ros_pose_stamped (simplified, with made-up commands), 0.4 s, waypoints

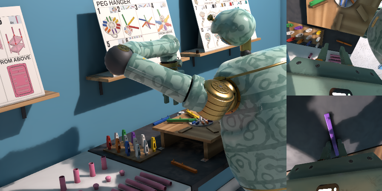R 458 -325 16, 11 0 -99, 99 -3 11, 22. L 394 116 233, 1 0 -100, -100 2 -1, 36. Base. Camera -502 1168 610, 68 -69 -24, -72 -69 -9
right_pose: {position: {x: 0.4579, y: -0.3251, z: 0.0162}, orientation: {x: 0.717, y: 0.695, z: 0.039, w: 0.040}}
right_gripper: {position: 0.0216}
left_pose: {position: {x: 0.3938, y: 0.1156, z: 0.2335}, orientation: {x: -0.702, y: 0.712, z: -0.002, w: 0.004}}
left_gripper: {position: 0.0359}
base: {forward: 0.0000, left: 0.0000, turn_left: 0.000}

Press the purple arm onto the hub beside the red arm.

right_pose: {position: {x: 0.4578, y: -0.3245, z: 0.0185}, orientation: {x: 0.714, y: 0.698, z: 0.040, w: 0.040}}
right_gripper: {position: 0.0001}
left_pose: {position: {x: 0.3938, y: 0.1155, z: 0.2334}, orientation: {x: -0.702, y: 0.712, z: -0.002, w: 0.004}}
